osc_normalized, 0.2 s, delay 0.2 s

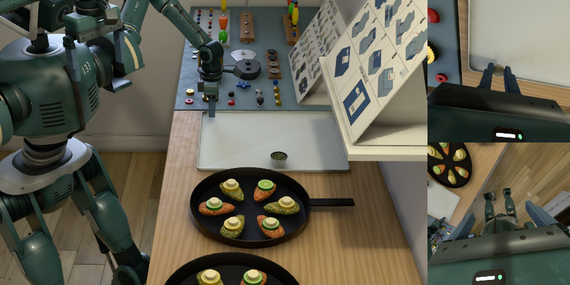R 346 -67 475, 0 0 -100, 0 -100 0, 110. L 152 512 51, 1 0 -100, 63 -77 0, 24. Base. Camera 1304 -783 1014, -56 63 -53, 75 66 -1

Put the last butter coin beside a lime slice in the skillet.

[0.000, 0.000, 0.000, 0.000, 0.000, 0.000, -1.00, 0.255, -0.128, 0.032, 0.000, 0.000, 0.000, 0.60, 0.000, 0.000, 0.000]
